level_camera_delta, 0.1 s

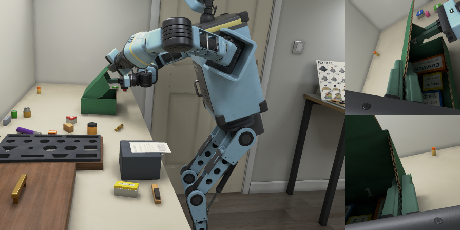R -319 319 1598, -97 9 -21, -21 -2 98, 2. L -263 217 1421, -50 35 79, 68 72 11, 2. Base. Camera 434, 2 28 96, 100 -9 0

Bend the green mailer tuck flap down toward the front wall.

R501501500500499500498 L504506500497499525498 B500500500
